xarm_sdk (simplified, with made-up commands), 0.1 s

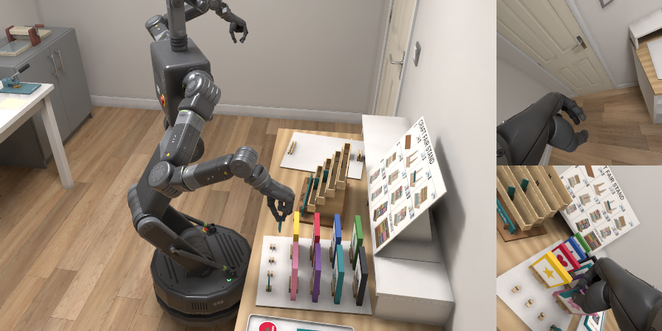R 110 -671 207, -4 -21 -98, 96 -27 1, 0, tips 15 38 124, 17 52 126, 6 45 62, -10 43 56, -22 42 50. L 368 430 361, 0 0 -100, -100 0 0, 16, tips 15 -31 124, 24 -62 126, 6 -63 125, -10 -40 66, -21 -39 60. Base. Camera -343 -1623 1128, 28 77 -57, 94 -35 -1
right.set_servo_cartesian([109.9, -671.4, 207.2, 179.1, 12.3, 73.9])
right.set_gripper_position(0)
right.move_thumb(14.9, 38.2, 123.8)
right.move_index(16.6, 52.1, 125.6)
right.move_middle(6.2, 44.9, 62.4)
right.move_ring(-9.9, 43.2, 55.6)
right.move_little(-21.9, 42.0, 50.5)
left.set_servo_cartesian([368.0, 429.9, 360.6, -179.7, -0.2, -90.2])
left.set_gripper_position(143)
left.move_thumb(14.8, -31.2, 124.2)
left.move_index(23.7, -62.3, 125.6)
left.move_middle(6.4, -62.5, 125.0)
left.move_ring(-10.0, -40.2, 65.8)
left.move_little(-21.1, -39.2, 59.6)
base.move(0.0, 0.0, 0.0)

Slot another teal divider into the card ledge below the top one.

right.set_servo_cartesian([156.9, -638.1, 217.7, 178.6, 12.1, 83.8])
right.set_gripper_position(1)
right.move_thumb(16.1, 48.6, 120.5)
right.move_index(19.0, 40.3, 120.6)
right.move_middle(6.2, 44.9, 62.3)
right.move_ring(-10.1, 43.5, 55.5)
right.move_little(-21.5, 42.0, 50.3)
left.set_servo_cartesian([367.8, 429.9, 360.8, -179.7, -0.2, -90.3])
left.set_gripper_position(139)
left.move_thumb(14.8, -31.3, 124.2)
left.move_ring(-10.1, -40.3, 65.5)
left.move_little(-20.9, -38.7, 59.7)
base.move(-0.1, 0.0, 0.0)
